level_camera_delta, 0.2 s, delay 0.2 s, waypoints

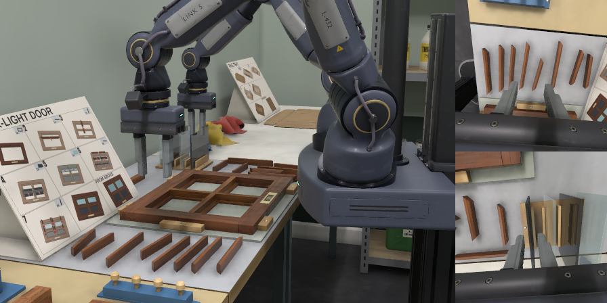R -96 342 1766, 0 100 0, -95 0 31, 20. L -139 279 1061, 1 100 0, -95 1 31, 40. Base. Camera 460, 0 22 97, 100 1 0

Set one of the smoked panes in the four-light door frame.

R501505501500500500480 L500500500 B499500500
